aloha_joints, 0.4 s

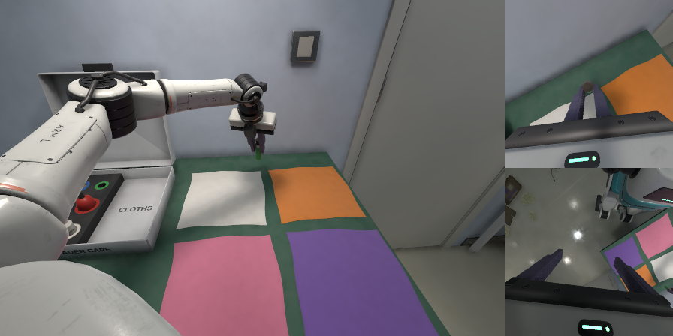R joints -10 146 44 79 146 -114 31, 345 -274 472, 0 0 -100, 0 100 0, 128. L joints 98 48 -106 65 -99 63 43, 671 444 102, 42 17 -89, 38 -93 0, 20. Torso joints 310. Base. Head 38 36. Camera 139 54 495, 64 50 -59, 61 -79 0
[1.718, 0.844, -1.849, 1.137, -1.731, 1.095, 0.754, 0.16, -0.174, 2.552, 0.775, 1.385, 2.547, -1.989, 0.541, 1.00, 0.310, 0.000, 0.000, 0.000, 0.662, 0.628]

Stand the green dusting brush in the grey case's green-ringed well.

[1.807, 1.099, -1.865, 1.465, -1.833, 1.198, 0.941, 0.14, -0.173, 2.552, 0.775, 1.385, 2.547, -1.989, 0.541, 1.00, 0.310, 0.000, 0.000, 0.000, 0.659, 0.627]
